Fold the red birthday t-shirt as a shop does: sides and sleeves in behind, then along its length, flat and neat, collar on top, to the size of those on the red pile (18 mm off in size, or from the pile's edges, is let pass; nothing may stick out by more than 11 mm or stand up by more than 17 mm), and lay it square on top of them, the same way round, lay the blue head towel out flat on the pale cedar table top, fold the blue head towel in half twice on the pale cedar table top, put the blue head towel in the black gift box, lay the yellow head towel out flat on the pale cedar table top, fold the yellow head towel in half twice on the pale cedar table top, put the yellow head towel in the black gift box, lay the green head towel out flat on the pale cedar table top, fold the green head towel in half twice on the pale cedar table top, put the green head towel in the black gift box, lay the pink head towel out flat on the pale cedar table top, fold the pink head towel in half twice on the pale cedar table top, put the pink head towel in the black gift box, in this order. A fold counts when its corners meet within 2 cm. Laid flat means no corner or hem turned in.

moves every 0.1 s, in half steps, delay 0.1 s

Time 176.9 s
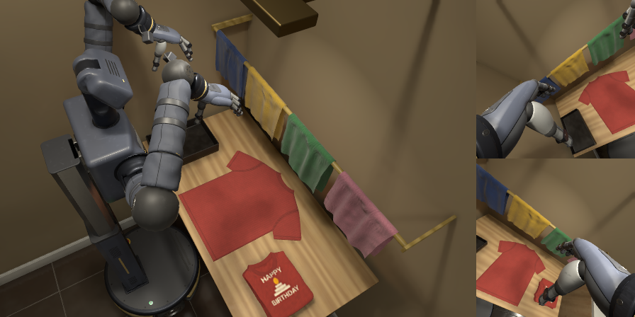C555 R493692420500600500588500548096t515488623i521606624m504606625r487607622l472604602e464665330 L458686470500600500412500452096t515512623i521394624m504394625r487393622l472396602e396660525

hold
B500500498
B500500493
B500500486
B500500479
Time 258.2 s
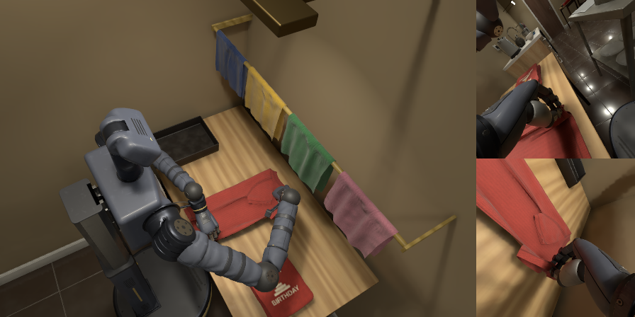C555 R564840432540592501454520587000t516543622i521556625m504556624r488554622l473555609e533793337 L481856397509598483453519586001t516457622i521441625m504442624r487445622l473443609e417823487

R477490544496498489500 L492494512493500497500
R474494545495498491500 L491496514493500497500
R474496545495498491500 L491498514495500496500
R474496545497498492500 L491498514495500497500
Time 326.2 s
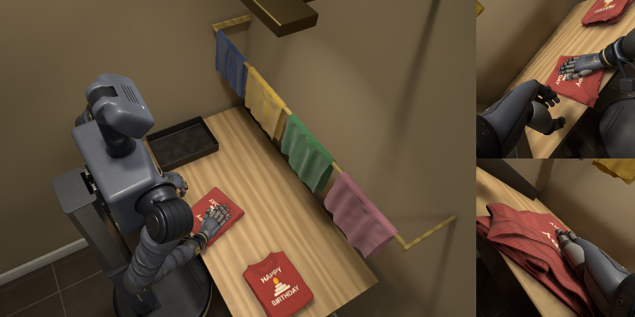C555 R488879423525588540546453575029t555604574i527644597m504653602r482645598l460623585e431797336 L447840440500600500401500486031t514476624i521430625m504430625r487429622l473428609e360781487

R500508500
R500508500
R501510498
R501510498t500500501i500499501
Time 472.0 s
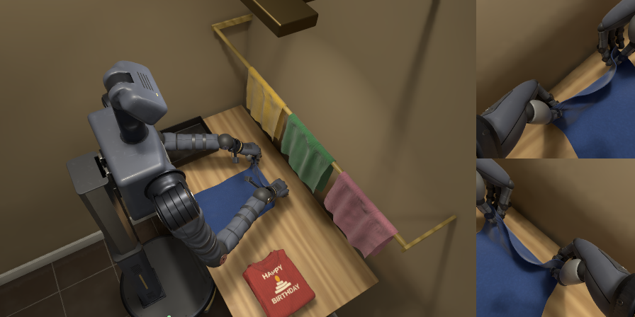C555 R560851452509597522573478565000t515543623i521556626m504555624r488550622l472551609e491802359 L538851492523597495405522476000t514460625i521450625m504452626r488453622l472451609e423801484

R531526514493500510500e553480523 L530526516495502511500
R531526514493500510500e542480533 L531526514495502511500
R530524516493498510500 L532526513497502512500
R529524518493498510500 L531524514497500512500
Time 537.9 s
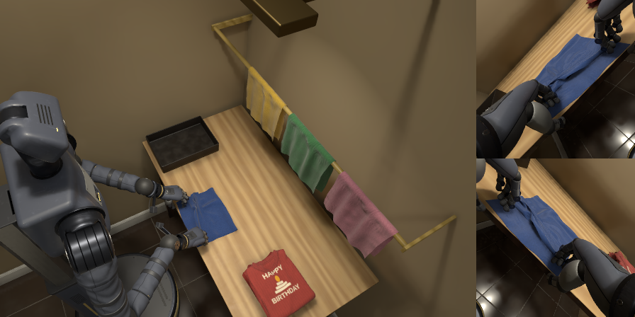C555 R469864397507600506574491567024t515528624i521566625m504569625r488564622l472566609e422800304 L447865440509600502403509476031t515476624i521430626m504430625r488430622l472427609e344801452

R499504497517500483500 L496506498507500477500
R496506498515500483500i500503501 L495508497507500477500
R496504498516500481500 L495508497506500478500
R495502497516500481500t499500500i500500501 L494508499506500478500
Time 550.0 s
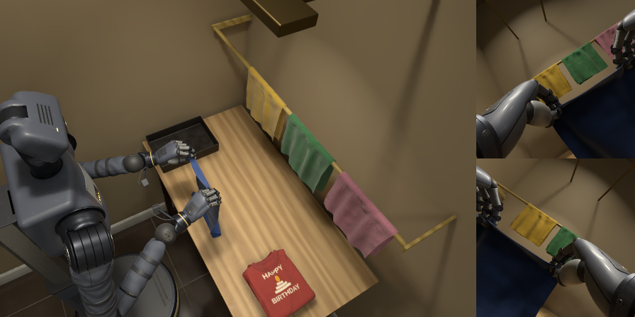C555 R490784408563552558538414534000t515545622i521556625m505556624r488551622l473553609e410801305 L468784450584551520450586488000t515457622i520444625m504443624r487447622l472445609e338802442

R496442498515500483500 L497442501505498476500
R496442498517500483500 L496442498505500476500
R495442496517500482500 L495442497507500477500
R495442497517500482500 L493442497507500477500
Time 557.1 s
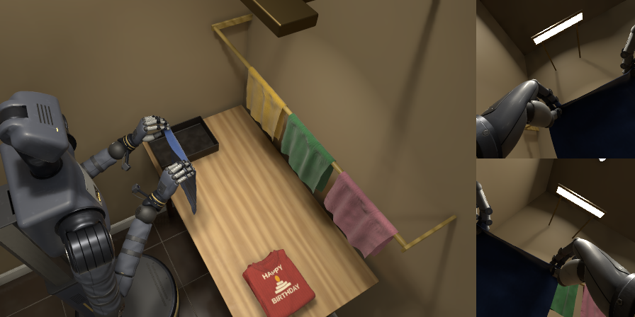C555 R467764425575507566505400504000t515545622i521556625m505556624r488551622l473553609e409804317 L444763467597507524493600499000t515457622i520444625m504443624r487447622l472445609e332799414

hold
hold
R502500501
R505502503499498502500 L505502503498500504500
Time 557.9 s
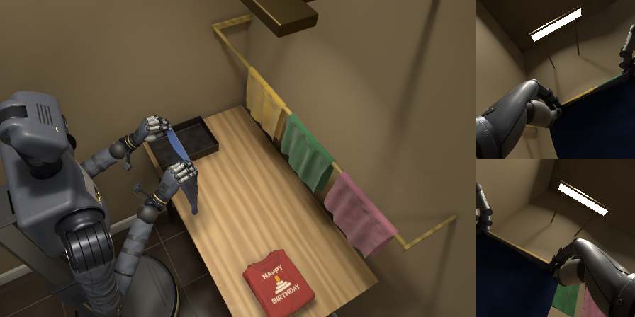C555 R469765426574511566508401507000t515545622i521556625m505556624r488551622l473553609e408804318 L447765468596511524490599498000t515457622i520444625m504443624r487447622l472445609e332800417

R532524517487500514500e487504527 L532524517496500518500
R535526519486500516500e485504533 L535526519495500520500
R535528519487500514500e483502536 L535530519495500520500t501496499i500504499
R534528518490500513500e486500535 L534530518496500518500t501494498i500505499m500501500
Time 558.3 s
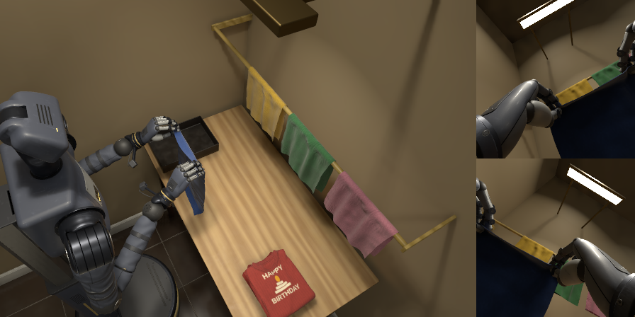C555 R476771430572524565518403516000t515545622i521556625m505556624r488551622l473553609e405805324 L454771471594524524477597494000t515457622i520444625m504443624r487447622l472445609e332801430

R533528515490500513500e488500534 L532528517497500516500t501493498
R533530515490500513500e502500529 L533530515495500515500t501494498
R532530517490500513500e528504515 L534530516495500515500t501493497i500506498m500502500
R532532517488500512500e559506497 L534532516497500516500t500497499i500503499m500501500l500501500
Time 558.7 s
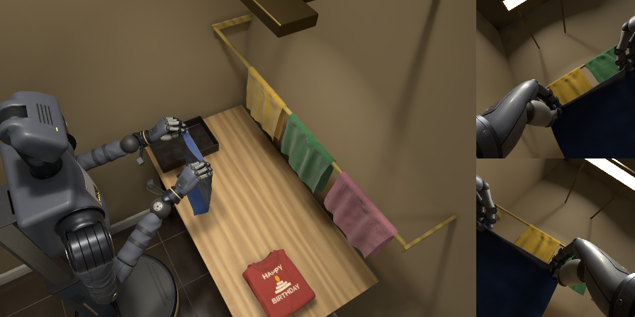C555 R483778434569537563528407524000t515545622i521556625m505556624r488551622l473553609e406805332 L461779476590537522464593491000t515457623i521444625m504443624r487447622l472445609e335800447

R534534518488500512500e579504486 L534532516497500516500t500496499i500504499
R534534516488500512500e584498486 L533532515495500515500
R533532515490500513500e580494489 L533532515495500515500t500497499r500501500
R530532516490500513500e577492492 L533532515497500516500
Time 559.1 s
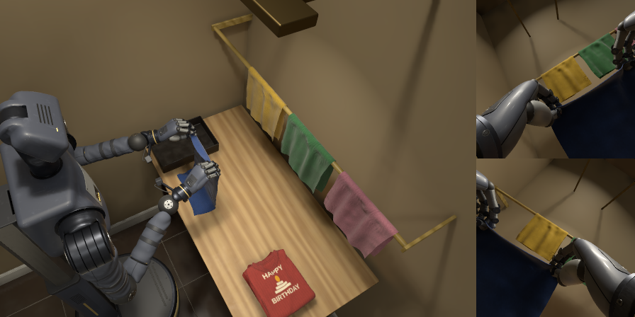C555 R491786438565548559535412532000t515545621i521556625m505556624r488551622l473553609e423805329 L469786479585548521454588488000t515457623i521444625m504443624r487447622l472446609e339797459

R532532517490500513500e575488495 L532530517497500516500t500496499l500501500
R532532517488500512500e571486500 L532532517497500516500
R532534517488500512500e557486506 L533532515497500516500t501494498i499505498m500501500
R534534518490500511500e545488512 L533532515496500514500t501495499
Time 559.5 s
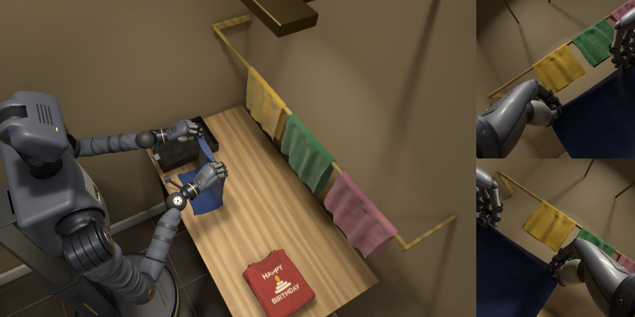C555 R497793441560558555543419539000t515545621i521556625m505556624r488551622l473553609e437802330 L475794483579558520443581486000t515457623i521444625m504443625r487448622l472446609e345794470

R534532516490500511500e548486511 L534532518496500514500t501494498m500502500
R535532519491498509500e554482512 L535534519496500514500t501496498r500501500
R539534520491500509500e548480516 L539532520499500513500t501495498
R541534521491500509500e537482524 L541534521499502513500t501493498i500506498
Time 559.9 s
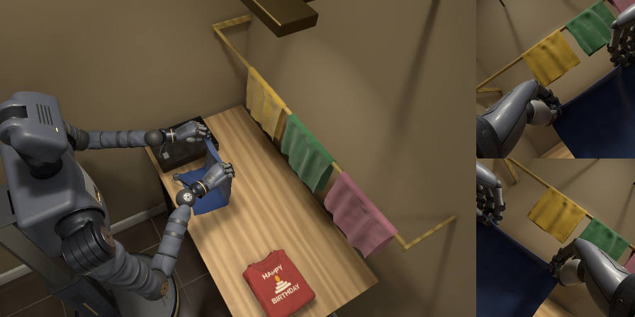C555 R505801445556566551549425544000t515545621i521556625m505556624r488551622l473553609e447799333 L483801487573566518436575483000t515457623i521444625m504444625r487449622l472447609e353791477

R543534522491500509500e532484526 L541534521497502512500t501491497i500507498m501502499
R541534521493500510500e529484527 L541534521496500514500t501490496i500508497
R539532520492500512500e529484529 L540534519496500514500t501488496i499509497m500503499l500501500
R537532520490500511500 L538534518497500512500t502487494i499510496m500504498
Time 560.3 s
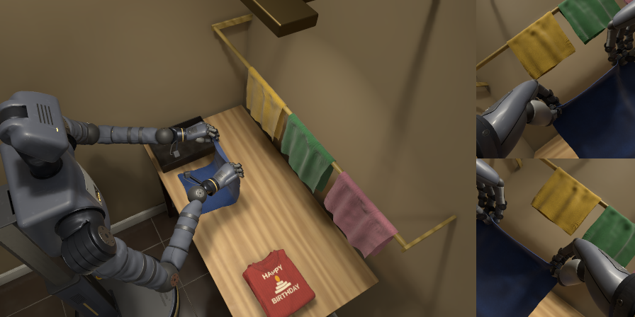C555 R512808449552572547553430548000t515545621i521556625m505556624r488551622l473553609e452796338 L490808491567572517430569482000t515456623i521444625m504444625r487449622l472447609e361788481

R534534518491500509500 L534534516497500512500
R528534515491500509500 L530532516499500513500
R523532513491500509500 L525530514499500513500t502487495
R518530508491500509500 L516530508497500512500
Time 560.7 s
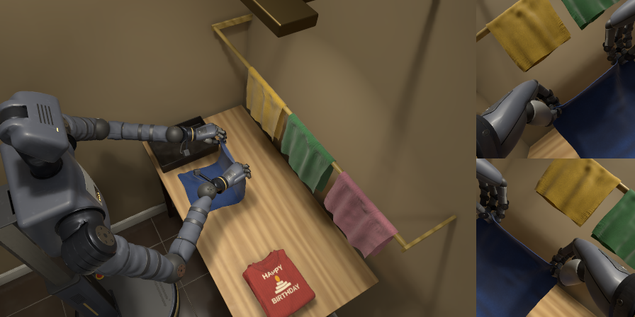C555 R519816453546578542559438552000t515545621i521556625m505556624r488551622l473553609e457793344 L498816495560578515424562481000t515456623i521445625m504444625r487449622l472448609e371784485

R511530505491500509500 L509530504497500512500
R496528498492500507500 L497528496497500512500t501492497i500507498m500502499
R485526491495500506500 L485526491498500510500t501496499i500505499m500501500
R468526483495500506500 L470526484498500508500
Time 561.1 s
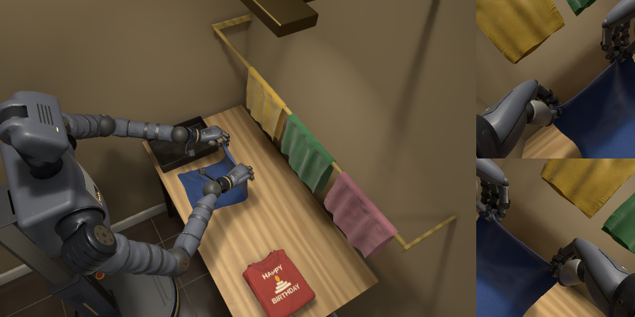C555 R521823454540584536563446556000t515545621i521556625m505556624r488551622l473553609e460791346 L499823495552584513418554479000t515456623i521444626m504444625r487449622l472448609e375781487

R459524479495500506500 L459526479498500508500
R456526477495500506500 L454524476498500508500i499505498r500501500
R456528477495500506500 L454526476498500508500
R457528478495500506500 L459528479498500508500
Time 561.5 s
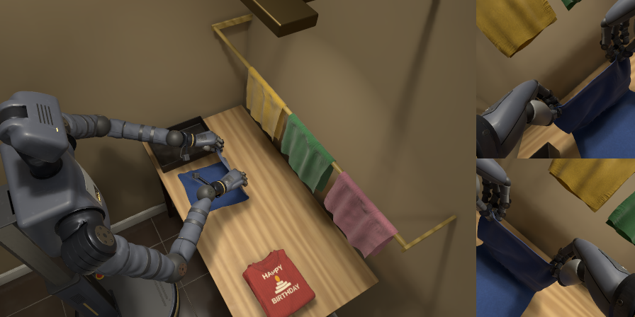C555 R514828450537587534565450558000t515545621i521556625m505556624r488551622l473553609e457793342 L492828491548587512416549479000t515457623i521445626m504444625r487449622l472448609e370782487

R461528480496500505500e476516480 L463528480
R465530481496500503500e473516483 L465528481498500504500
R466530482e474514484 L465530481498500504500
R466528482499500502500e475512482 L466530482500500504500
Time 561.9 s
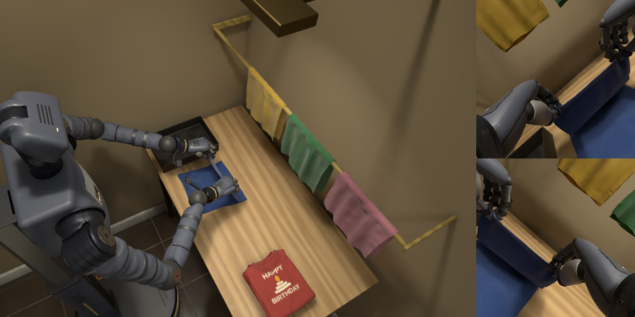C555 R504835445534589531566454559000t515545621i521556625m505556624r488551622l473553609e451797337 L482835487544589511414545478000t515457623i521444626m504444625r487450622l472448609e361785484

R465530481496500503500e474512484 L466532482
R466530482496500503500 L466530482498500504500
R466530482 L466532482
R466532482498500504500 L466532482498500504500
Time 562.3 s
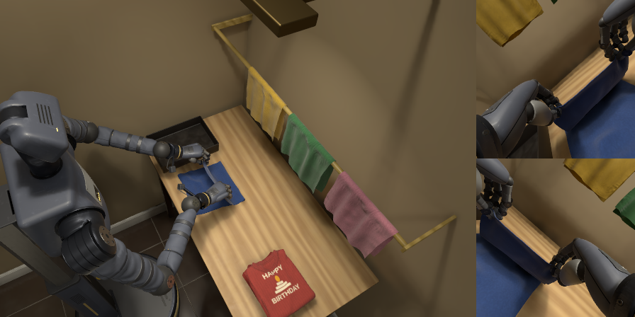C555 R497841441532590529567457560000t515545621i521556625m505556624r488551622l473553609e446799334 L475842483542590510412543478000t515457623i521444626m504444625r487450622l472448609e356788481

R466532482 L466532482
R472528485496500503500 L472528485501500503500
R475524486 L475524486501500503500
R483518490 L482516492499500502500
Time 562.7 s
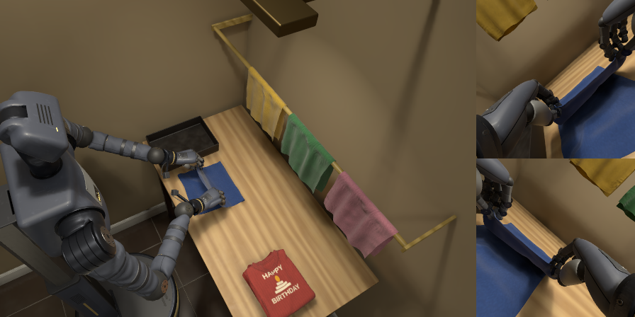C555 R491847438531591528568459561000t515545621i521556625m505556624r488551622l473553609e442801331 L469848479540591510412541478000t515457623i521444626m504444625r487450622l472448609e352790478

R487514494 L487512494e493500501
R495508497 L493508497e498498504
Le499498502
hold
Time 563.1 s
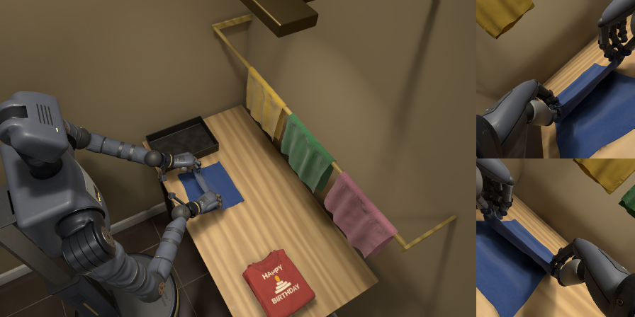C555 R488850437530591528568459561000t515545621i521556625m505556624r488551622l473553609e440801330 L466850478539591510411541478000t515457623i521444626m504444625r487450622l472448609e350790477

hold
R496500500 L498500499
R491502500 L494502499
R487504500 L488506501501498498500
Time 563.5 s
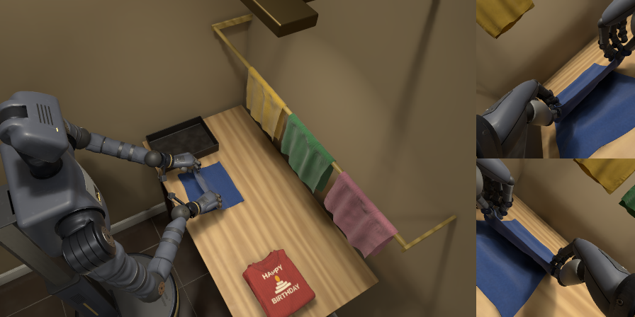C555 R487851437530591527568459561000t515545621i521556625m505556624r488551622l473553609e440801330 L465851478539591510411540478000t515457623i521444626m504444625r487450622l472448609e349790477

R483506499503500499500 L486506502
R478510499504500497500 L482508500502498496500
R478512501502502496500 L479510501
R476512500502502496500 L478514501502498496500
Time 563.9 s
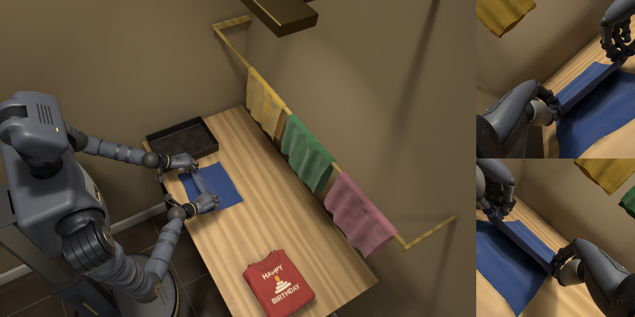C555 R484852437531590529567457560000t515545621i521556625m505556624r488551622l473553609e437802330 L462852478541591511412542477000t515457623i521444626m504444625r487450622l472448609e347792474

R476512500504502497500 L479512501501498494500
R476512500504500497500 L478512501
R478512501502500496500 L478514501502498496500
R478514501 L479514501502498496500
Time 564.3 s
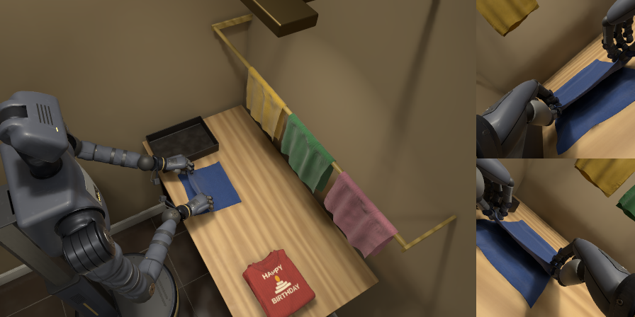C555 R478855437534589530567454559000t515545621i521556625m505556624r488551622l473553609e431804330 L457855478544589512414546476000t515457623i521444626m504444625r487450622l472448609e341795467

R476514500501502498500 L479516501
R477514502e473504505 L479514501
R478516501 L479514501
R478516499 L479514501
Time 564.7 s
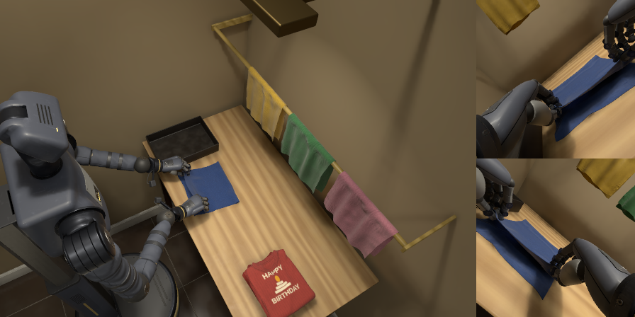C555 R473858437535589530567454558000t515545621i521556625m505556624r488551622l473553609e426805331 L453858479545589513415546476000t515457623i521444626m504444625r487450622l472448609e337796462

R479514501 L482514500
R482514500 L484514501
R485512500 L487514500
R489510499 L490510502
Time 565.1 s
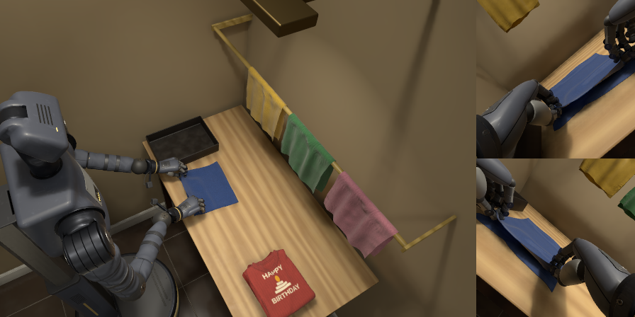C555 R469861437535589530567454558000t515545621i521556625m505556624r488551622l473553609e423805332 L449861479545589513415546476000t515457623i521444626m504444625r487450622l472448609e335797458

R491506500 L494506499
hold
hold
hold
